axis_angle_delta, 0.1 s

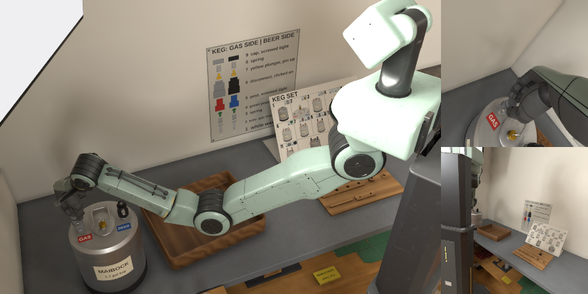R 735 382 1082, 0 1 -100, 100 -9 0, 19, tips 18 35 149, 31 73 150, 8 72 150, -13 49 70. Base. Camera -234 819 2115, 51 -58 -64, -76 -64 -3

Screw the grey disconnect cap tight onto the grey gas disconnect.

position: 0.0 0.1 0.0; rotation: -0.03 0.00 -1.00 17.5; gripper: 0.4; thumb: 0.2 1.3 -0.3; index: -0.1 -0.7 -0.2; middle: 0.0 -0.5 -0.2; ring: 0.0 0.1 -0.2
base: 0.0 0.0 0.0
